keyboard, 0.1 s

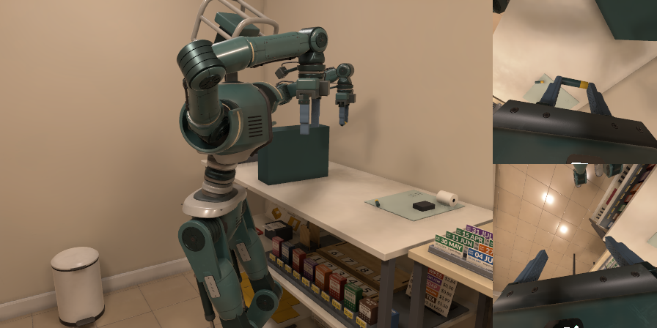R 159 165 1041, 0 100 0, 36 0 93, 110. L 411 257 1751, 1 100 0, 47 0 88, 48. Base. Camera 562, 0 24 97, 100 2 0

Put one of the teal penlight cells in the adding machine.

L> x9 B -6 3 0.0
